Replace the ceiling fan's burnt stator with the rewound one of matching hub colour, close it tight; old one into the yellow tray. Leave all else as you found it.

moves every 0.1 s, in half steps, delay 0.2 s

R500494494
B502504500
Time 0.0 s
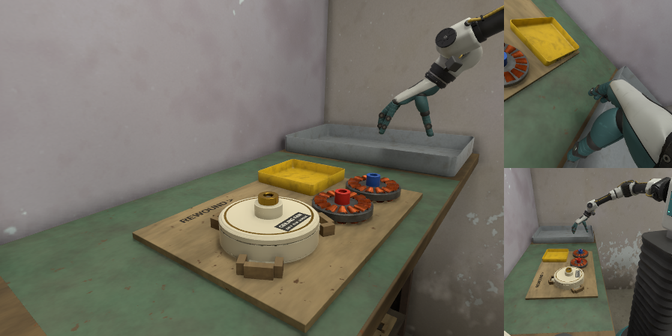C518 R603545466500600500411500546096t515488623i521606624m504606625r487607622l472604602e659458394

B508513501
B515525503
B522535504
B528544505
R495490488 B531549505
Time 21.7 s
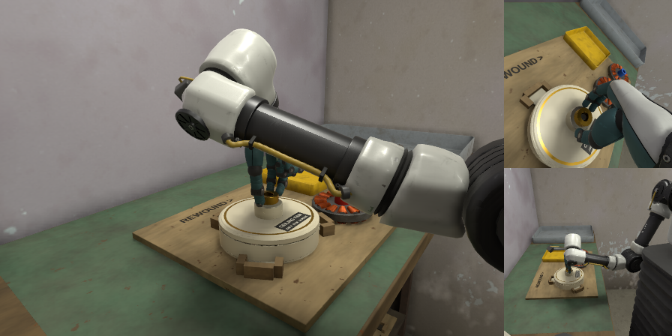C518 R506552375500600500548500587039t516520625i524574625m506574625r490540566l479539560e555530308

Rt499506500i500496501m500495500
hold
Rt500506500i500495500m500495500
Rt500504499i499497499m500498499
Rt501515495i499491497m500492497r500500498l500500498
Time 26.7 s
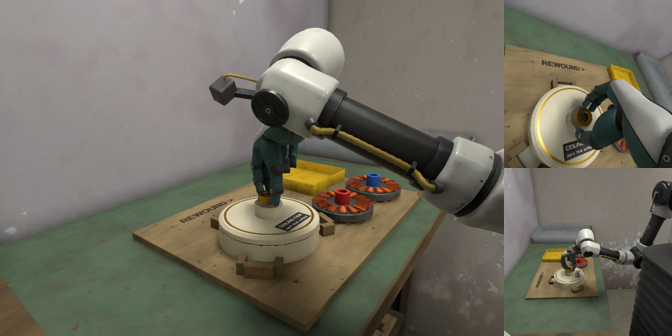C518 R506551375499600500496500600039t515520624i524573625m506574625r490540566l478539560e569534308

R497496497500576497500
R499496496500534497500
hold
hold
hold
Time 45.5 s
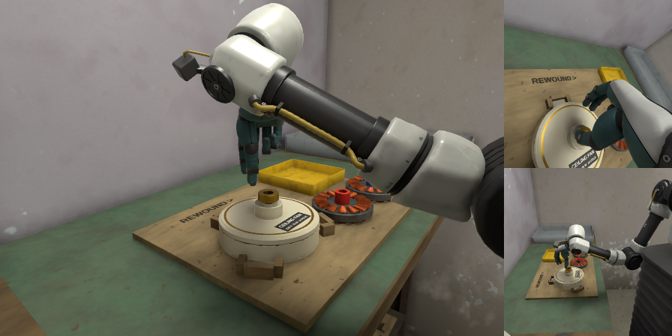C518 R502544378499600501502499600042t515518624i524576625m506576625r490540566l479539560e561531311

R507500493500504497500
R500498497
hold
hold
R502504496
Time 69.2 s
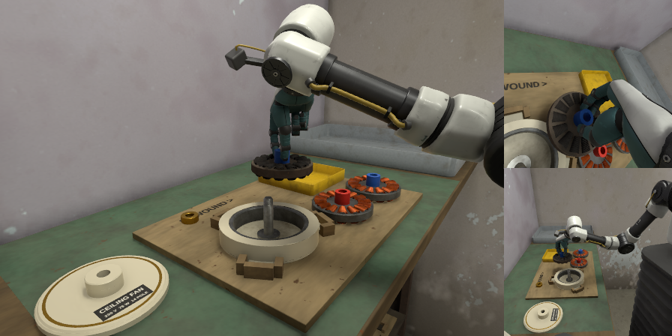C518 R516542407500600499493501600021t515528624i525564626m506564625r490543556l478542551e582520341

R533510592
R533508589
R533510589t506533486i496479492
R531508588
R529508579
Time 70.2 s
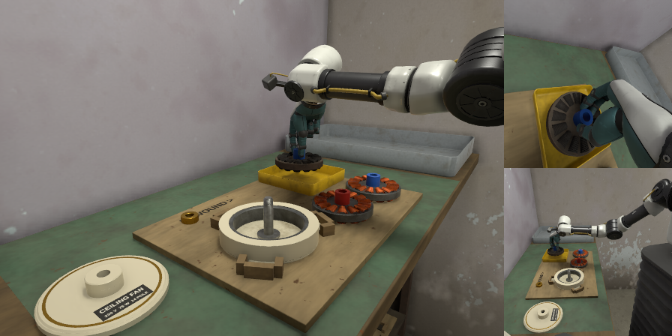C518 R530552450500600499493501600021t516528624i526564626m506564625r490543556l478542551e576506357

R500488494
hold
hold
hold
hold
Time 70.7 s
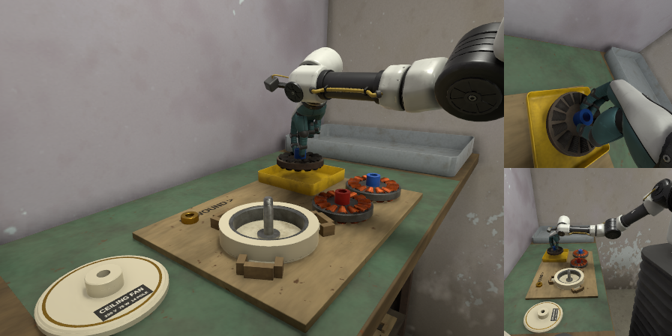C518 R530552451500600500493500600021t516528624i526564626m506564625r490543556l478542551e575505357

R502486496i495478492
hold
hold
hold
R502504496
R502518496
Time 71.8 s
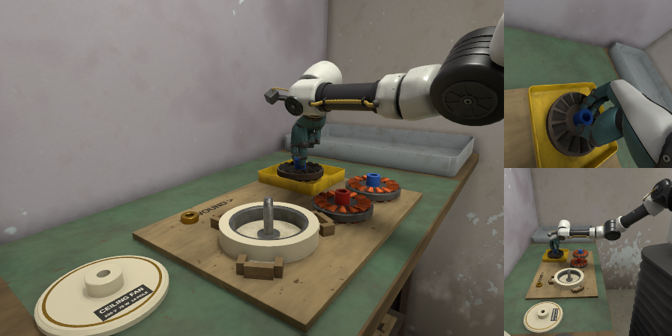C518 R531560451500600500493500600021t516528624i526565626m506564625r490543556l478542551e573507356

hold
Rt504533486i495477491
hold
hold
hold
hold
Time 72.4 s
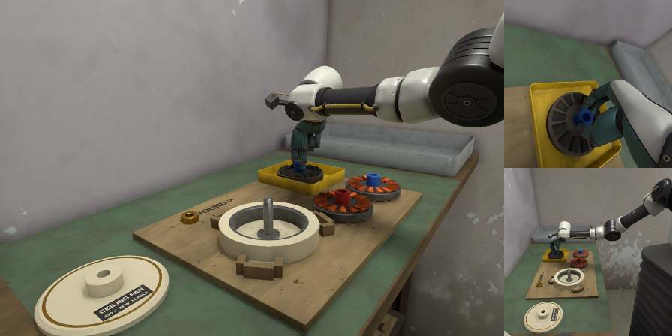C518 R531562451500600500493500600021t516528624i526564626m506564625r490543556l478542551e572507355

R502490496
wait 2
R503496497t502518494i497488496m500493497
Rt499500500i500499500m500499500
Rt500498500i500502500m500502500
Rt500497500i500505500m500505500
Rt500492499i500512499m500511500r500499502l500499501
Ri499510499m500510500r500496504l501498505
Rt499496500i499505499m500505500r500499505l500498503
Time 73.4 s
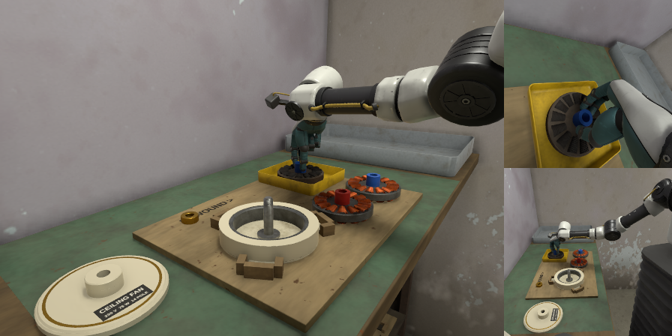C518 R531561451500600500493500600028t516524624i525568626m506567625r490543556l478542551e572507355

Rr500499503l501498505
Ri499498500r500501504l500500503
Rt500501500
R500494494r500501503l500500502
Rr500500502
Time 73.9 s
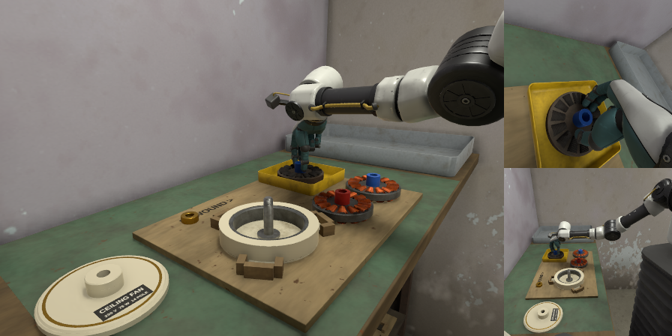C518 R531562451500600500493500600040t515519624i524574625m506574625r490541562l478540557e572507355

hold
Rr500499501l501500501
Rr500499501
R500492497500502500500t500498500i500502500m500502500
R500474497500506500500r500499501l500499501
R503456494500512500500
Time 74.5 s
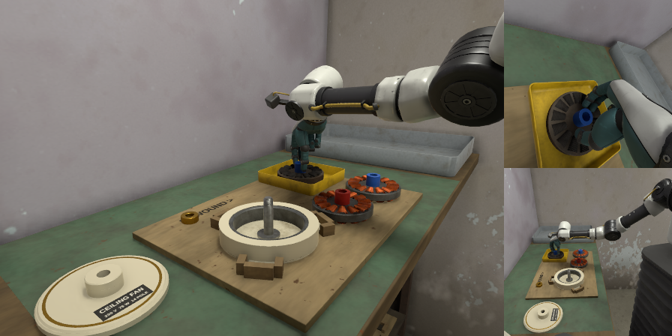C518 R531561451500600500493500600040t515519624i524574625m506574625r490541565l479540559e572507355

R522452483500524500500
R544460465500536500500
R567472449500556500500
R584484437500572500500
R589492435500578500500
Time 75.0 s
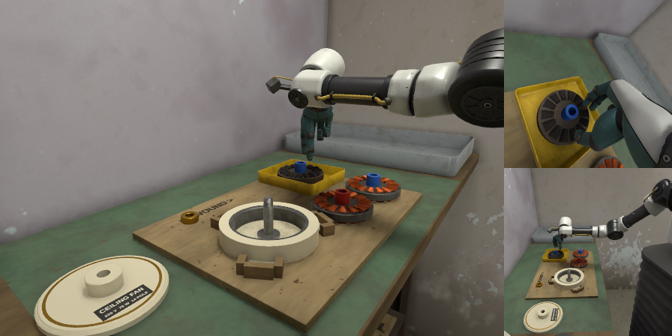C518 R539552445500600500521500598043t515518624i524576625m506576625r490540566l478539560e583508355

R591496433499580499500
R589500435497578500500
R587504435497570500500
R569510448499550499500
R547514465499530499500
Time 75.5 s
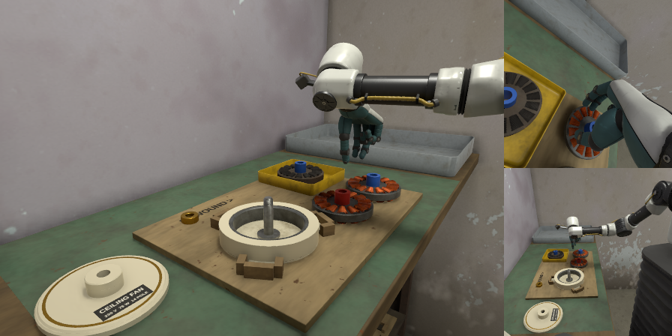C518 R562552429499600501578500563043t515518624i524576625m506576625r490540566l478539560e600506354

R522510483
R507502493499504499500
hold
hold
hold
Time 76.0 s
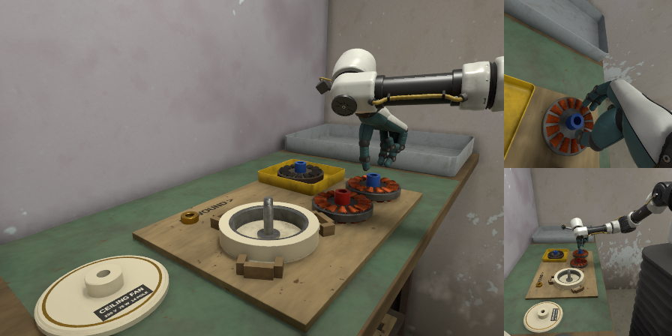C518 R569555425500600500586500551043t515518624i524576625m506576625r490540566l478539560e605504354

hold
hold
R497498500
hold
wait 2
R499516496t500501500
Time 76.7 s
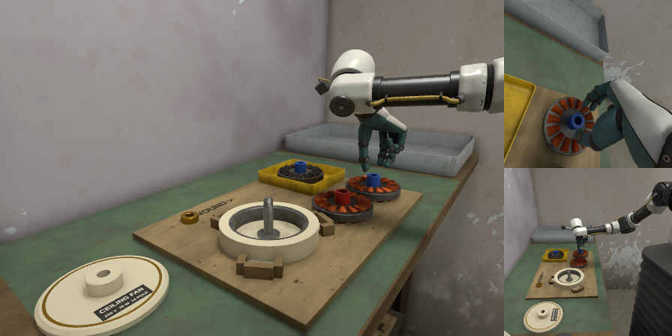C518 R568555425501600500586500551043t515518624i524576625m506576625r490540566l478539560e604505354

R499534496m500499500
R497536497
R499526499
R499514499
R500504497
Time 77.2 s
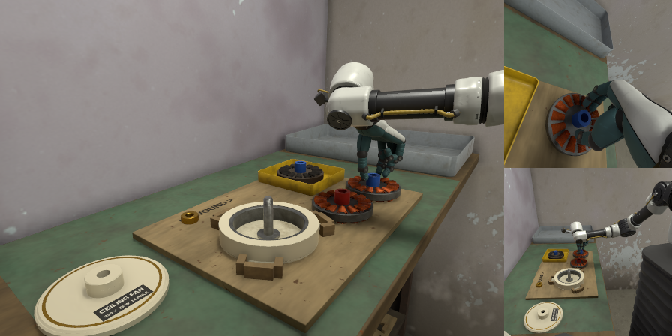C518 R568562425501600500586500551042t515518624i524576625m506575625r490540566l478539560e601509351

R500498497
hold
hold
Rt500504500i500495500m500496500
hold
Rt500504500i500495500m500496500
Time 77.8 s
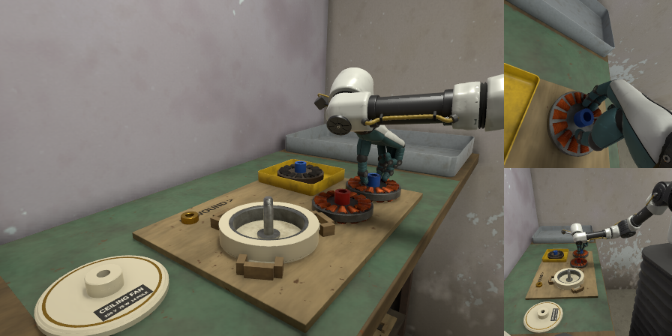C518 R568563425500600500586500551041t515519624i524575625m506574625r490540566l478539560e601510351

Rt500504500i500495500m500496500
Ri500495500m500496500
Rt500504500i500495500m500496500
Rt500504500i500495500m500496500
Ri499500500m500496500
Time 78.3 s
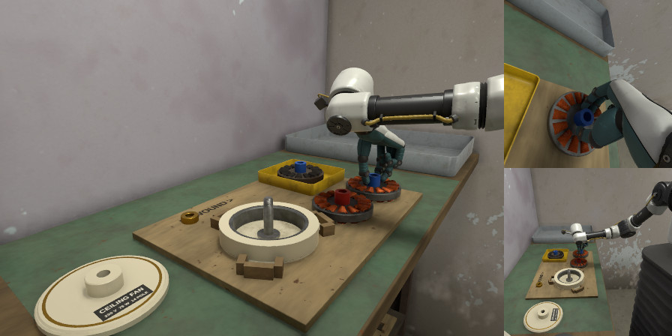C518 R568563425501600500586500551028t516525624i524567625m506568625r490540566l478539560e601510351

Rt499499500i500501500m500496500
Rt500507499i499495499m500498499
Rt501519495i499488497m500492497r500500498l501501498
Rt502521494i498488497m500491496r500500497
Rt502522493i498488497m500490496l501501497
Rt503523492i498487496m499489495r500500497l501500497
Rr500500497
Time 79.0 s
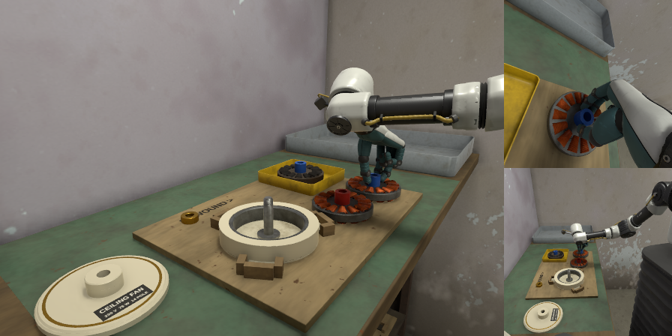C518 R568563425501600500586500551022t515528624i524566626m506565625r490540563l479540557e601510351

Rr500500497l500500498
Rt503524491i498486495r500500497l500500498
Rt504527490i497484495m500487495l500500498
Rt504530488i497483494m500486494r500501497l500501498
Rt503523492i498486496m500489496l500501498
Rt504525491i498485495m500489495l500501498
Rt504528489i498483494m500487494r500501499
Rt503522493i498487496m500490496r500501499l500501499
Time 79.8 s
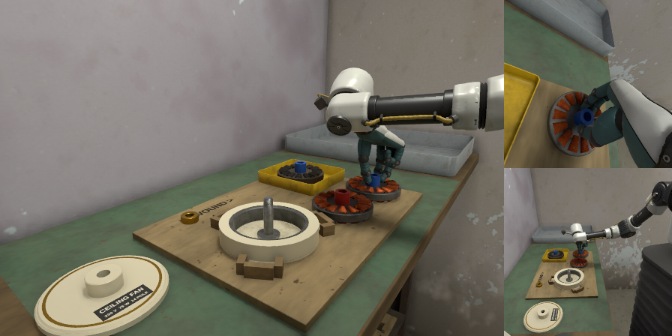C518 R568563425501600500586500551021t514529624i525565625m506564624r490541557l478541551e601510351

hold
Ri497487496r499501499
Rt504522492r499501499
R499494499
R499490499
R499486499500498500500t504525491i498485495m500489496r500501500
R499480499t505529489i497483494m500487495
R499474499501496501500t504532487i497481493m500486494
R499468499501494501500
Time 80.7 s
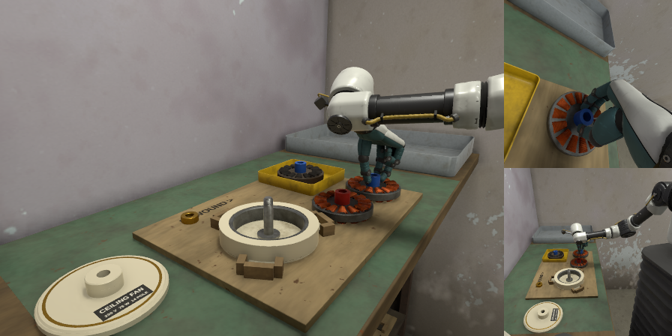C518 R568562425500600499585500552021t515529624i524565625m506564625r490543556l478542551e601509351

R500464497500494500500
R500456497500494500500
R500454497500494500500
R500456497501492499500
R496454496500492500500
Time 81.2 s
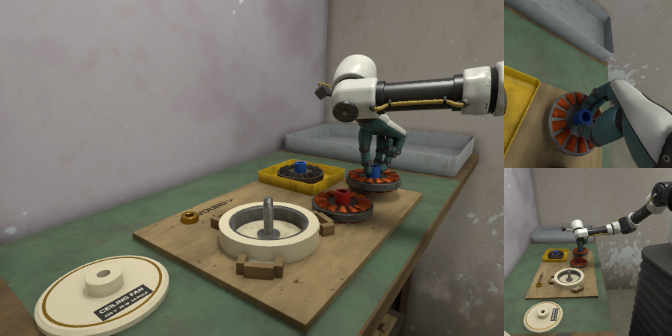C518 R568555425500600500582500557021t516529624i524566625m506564625r490543556l478542551e607504354

R492450491500490500500
R474450478500484500500
R456458464500478500500
R441468453500472500500
R433476447500466500500
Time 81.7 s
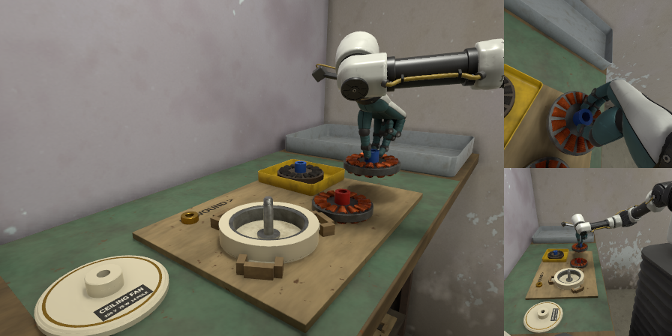C518 R563546421500600500575500567021t516529624i524566625m506564625r490543556l478542551e611497357

R430480444500462500500
R430480444501460501500
R429480443501462501500
R426482443500464500500
R421480440500466500500
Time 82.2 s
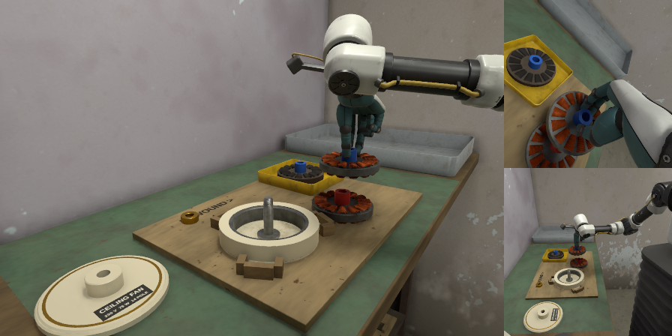C518 R546543407500600500549500587021t516529624i524566626m506564625r490543556l478542551e605510349

R419478438501470501500
R419480435501480501500
R421482437
R421486437500498500500
R422488438
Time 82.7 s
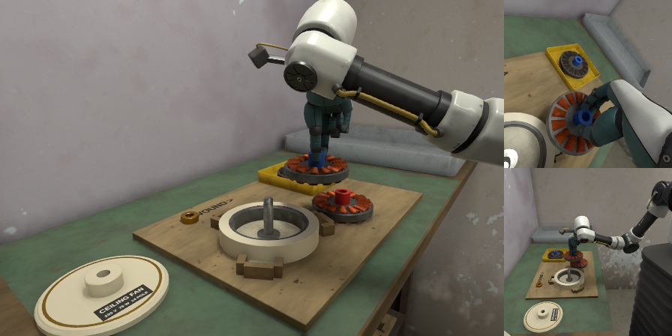C518 R525540391500600500529500596021t515529624i524566626m506564625r490543556l478542551e580527330

R428494441500498500500
R437496449
R454494461
R469492472501500501500
R487492485
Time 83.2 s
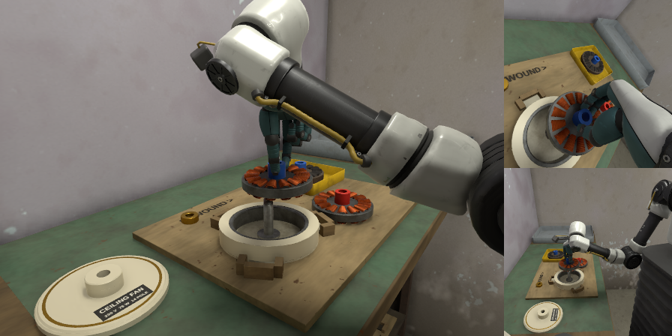C518 R508541378501600499528501596021t515529624i524566626m506564625r490543556l478542551e558530312

hold
hold
hold
hold
hold
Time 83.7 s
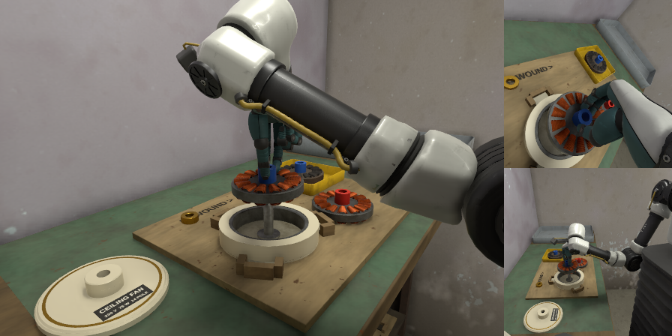C518 R506541376500600500528500596021t515529624i524566626m506564625r490543556l478542551e556530310

hold
R502488496
hold
hold
R502490496
Rt503532487m500488495
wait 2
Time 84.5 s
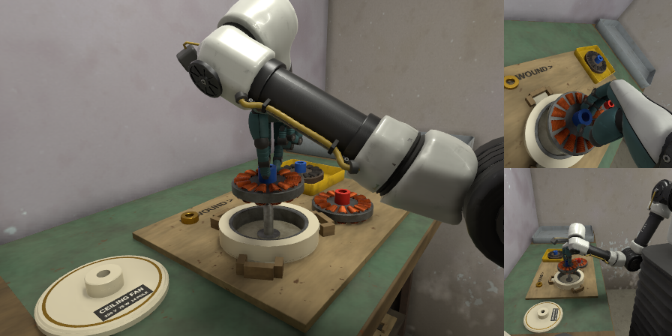C518 R506541376500600500528500596021t515529624i524566626m506564625r490543556l478542551e556530310

R502490493
R502492493
R500496494
R502502496
R502506496
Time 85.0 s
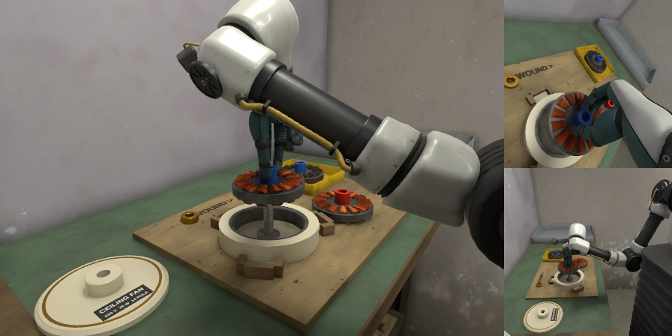C518 R506542376500600500528500596021t515529624i524566625m506564625r490543556l478542551e556530309

R500506497
R500502497
R500500497
hold
hold
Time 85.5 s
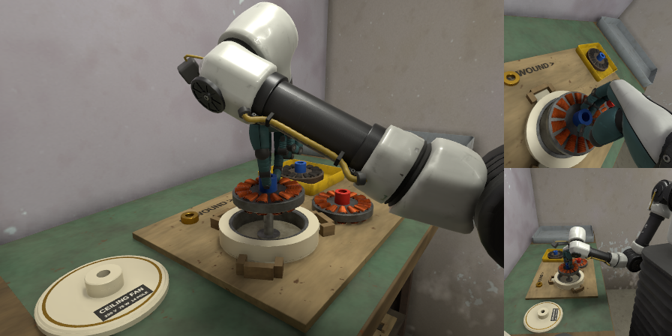C518 R506545375500600500528500596021t515529624i524566625m506564625r490543556l478542551e558531308

hold
R503504497
R503520497
R502532496
R500530497
R500530497
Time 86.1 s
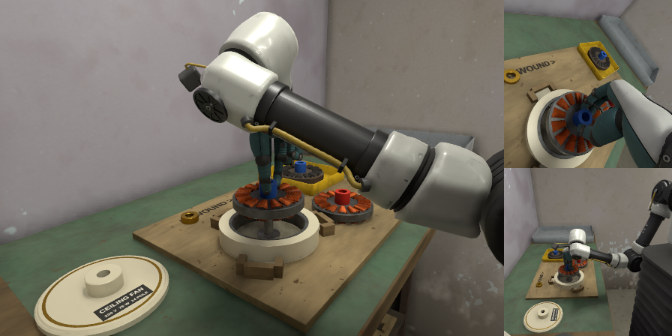C518 R506550376500600500528500596021t515529624i524566625m506564625r490543556l478542551e560532307

R502526496
R502520496
R502510496
R502500496
Rt505532486i497480492
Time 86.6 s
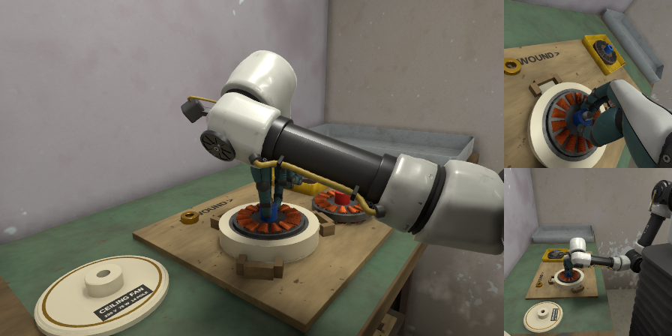C518 R506559376500600500528500596021t515529624i524566626m506564625r490543556l478542551e562533306

hold
hold
R500496497t502517495i498490497m500493497
Rt499500500i499500500m500499500
Rt500498500i500502500m500502500
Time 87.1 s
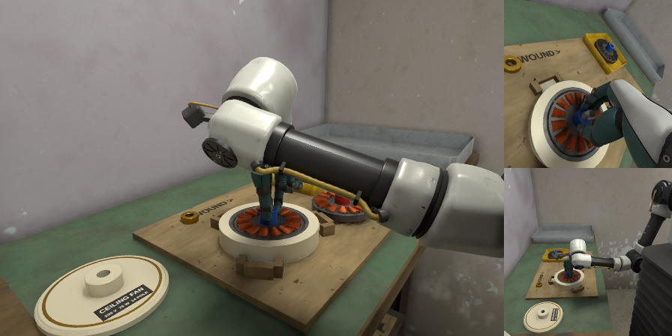C518 R506560375500600500528500596021t515529624i525566625m506564625r490543556l478542551e562533306

Rt500496500i500504500m500504500
Rt500491500i500508500m500509500r500499502l500499501
Ri499508500m500509500r500498504l500500503
Rt500495500i499503500m500505500r500499503l500499503
Rr500499506l501498506
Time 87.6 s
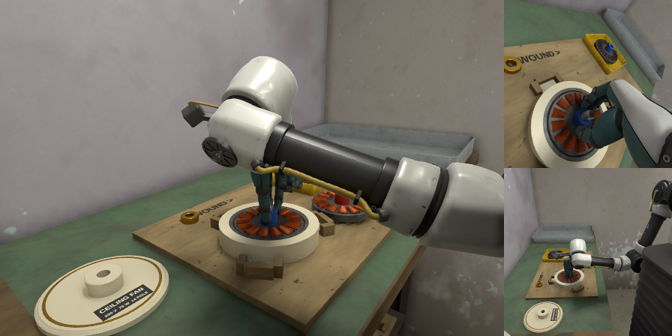C518 R506559375500600500528500596038t515520624i524574626m506573626r490542558l478541552e562533306

hold
Rt500501500r500499505l500500503
R500496497r500500502l500500502
Rr500500502
hold
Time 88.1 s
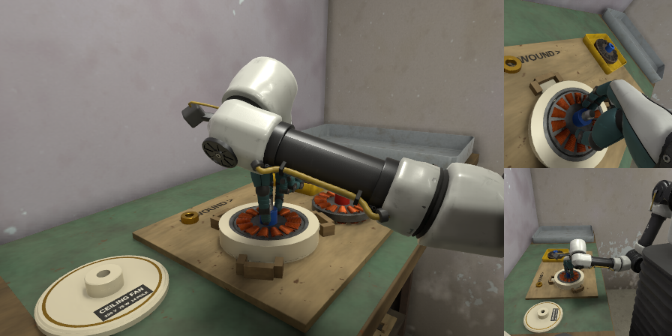C518 R506559375500600500528500596039t515520624i524574626m506574626r490540565l478539559e562533306

Rl501500501
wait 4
R500498500
hold
hold
hold
R500472497500484500500t500491500i500509500m500509500
R497448497500468500500
R490438492500456500500
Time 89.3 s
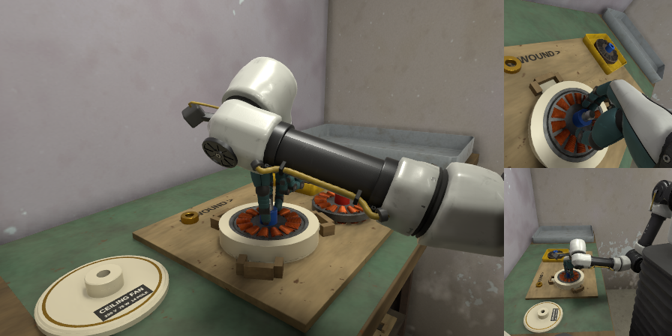C518 R506558376500600500524500597042t515519624i524575626m506576626r490540566l479539560e563533306

R475442485500450500500
R446456471500440500500
R418472458500428500500
R405486452500424500500
R400492450501422501500
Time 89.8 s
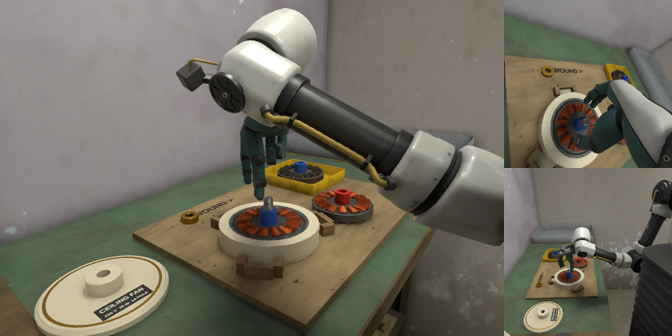C518 R496546370500600499474501597057t515511624i524583626m506583626r490540566l479539560e560532304

R400498450501420501500
R400498450501420501500
R400498450499420501500
R402500449499420501500
R403508450499420501500
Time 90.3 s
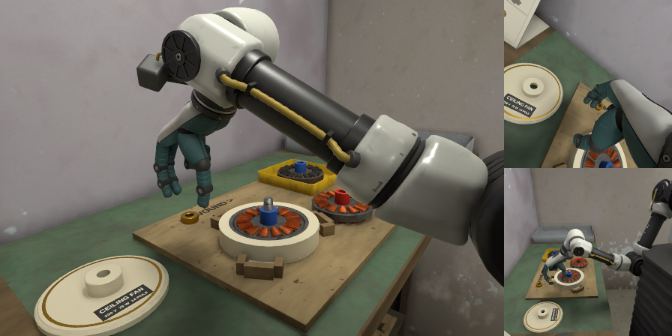C518 R470545358501600500417500556057t515511624i524583626m506583626r490540566l479539560e548528301

R407522452500422500500
R427544461500434500500
R446564471499448501500
R471566483499464501500
R490552492500476503500
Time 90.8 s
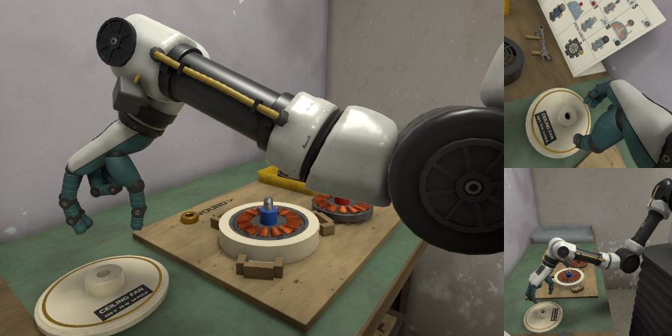C518 R449554347501600500400501496057t515511624i524583626m506583626r490540566l479539560e536521307

R500528497
R503510497500496500500
hold
hold
R501518499
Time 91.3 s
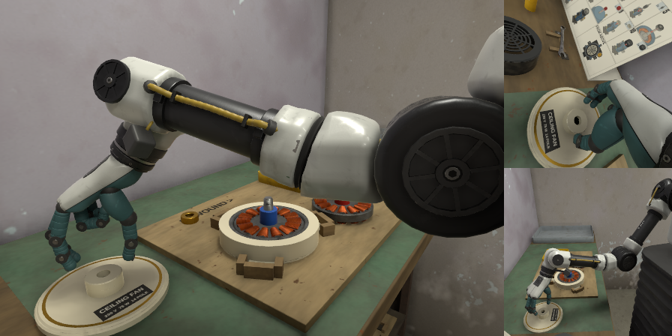C518 R447562346500600500401500485057t515511624i524583626m506583626r490540566l479539560e536520308

R503536497
R503538497
R502528496
R500514497
hold
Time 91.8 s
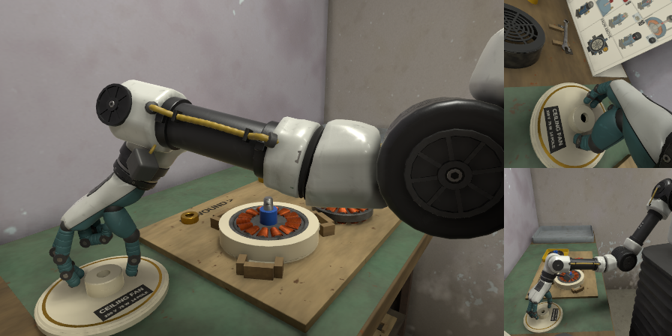C518 R447569346500600500401500485057t515511624i524583626m506583626r490540566l479539560e537521309

R500498497
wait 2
Rt500506500i500496500m500495500
hold
Ri500496500m500495500
Rt500504500i500495500m500494500
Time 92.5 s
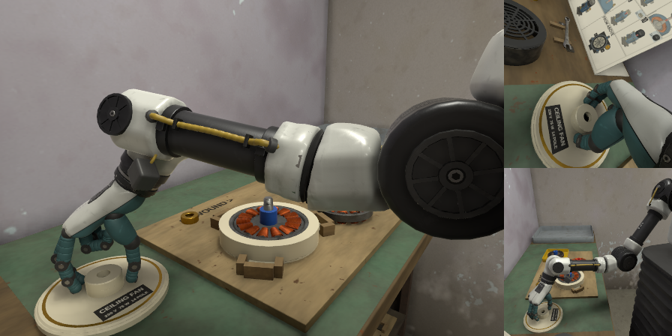C518 R447570346500600500401500485050t515515624i524580626m506580626r490540566l479539560e537521309

Rt500504500i500495500m500494500
Rt500499500i500494500m500494500
Rt501500500i500499499m500499499
Rt501514498i499493499m500494498r500500499l500500499
Rt502528494i499488498m500489496r500500497l500500497
R501496499t503536489i498484496m500484494
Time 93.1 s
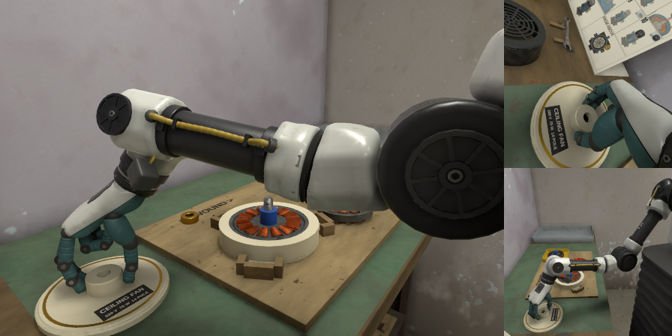C518 R447570346500600500401500485043t515516624i524575625m506574625r490540566l479539559e537521308

Rt503534490i498484496r500500497
Rt503534489i498481495m499482494r500500497l501501498
Rl501501498
Rr500500497l501501498
Rr500500497l500500498
hold
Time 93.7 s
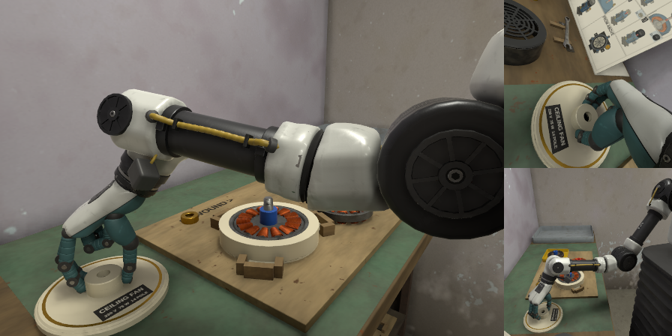C518 R447570346500600500401500485040t515519624i524574625m505574625r490540561l479540555e537521309

Rr500501497l500500498
hold
hold
R500488497r500501499l500501499
R500478497
R500460497
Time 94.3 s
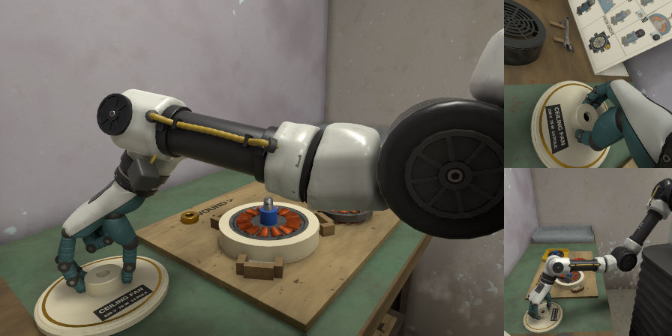C518 R447570346500600500401500485040t515519624i524574625m505574625r490541557l479540552e537521309

R501440499r499501499l500501499
R504416499
R511404503
R531410513
R553426525
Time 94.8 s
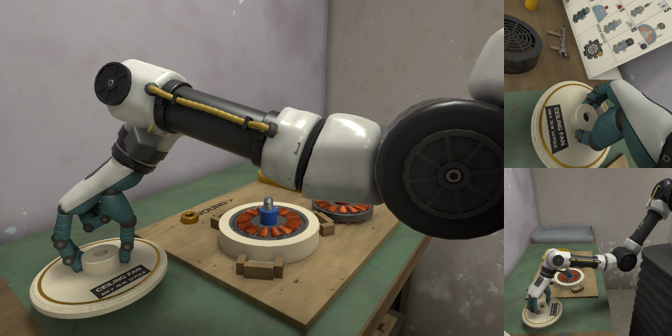C518 R448557346500600500401500485040t515519624i524574625m505573625r490543556l478542551e536520309

R575448535
R587464542
R594480544
R596488545
R598494546
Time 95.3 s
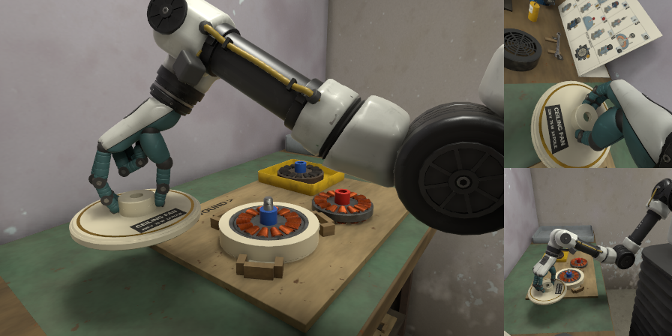C518 R465544355500600500401500485040t515519624i524574625m505573625r490543556l478542551e550525320

R596494545
R597494547
R594494544
R589496541
R579498536
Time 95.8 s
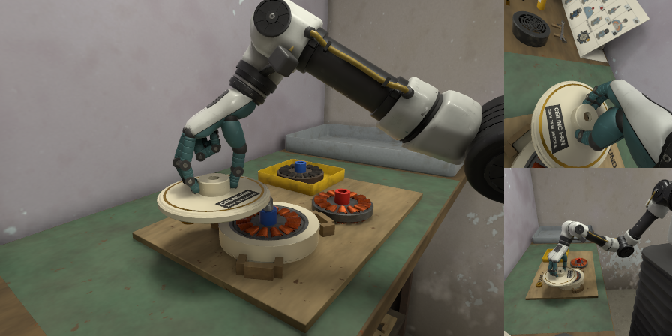C518 R490543368500600500401500485040t515519624i524574625m505573625r490543556l478542551e582522340

R558502525
R536506516
R515504505
hold
Rt502534489m501483495
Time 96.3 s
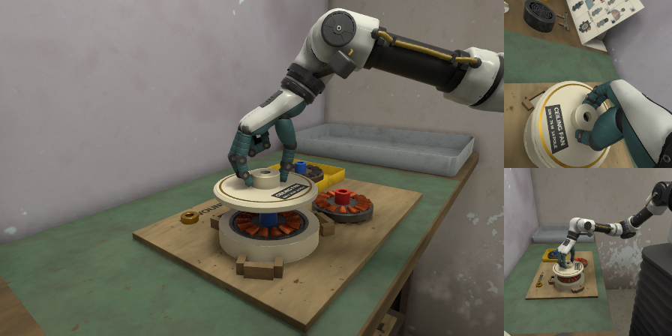C518 R506545376500600500401500485040t515519624i524574625m505573625r490543556l478542551e602509351

hold
hold
R500508500
R500524500
R500534497
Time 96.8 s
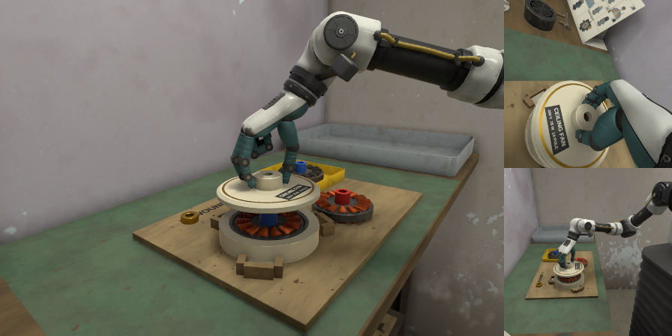C518 R506546376500600500401500485040t514519624i524574625m506574626r490543556l478542551e601510350

R499534496
R500528497
R500522497
R500518497
R500512497
